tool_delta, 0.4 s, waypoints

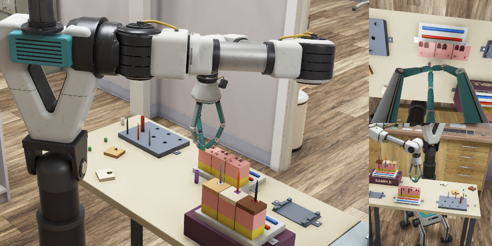R 78 775 1508, -1 100 0, 35 0 -94, 8, tips 0 -8 200, 9 6 199, -9 6 199. Base. Camera 902, 1 42 91, 100 -3 0

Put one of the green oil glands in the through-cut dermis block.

R589540505500501500492t500504499i494496498m506496498 B500500500
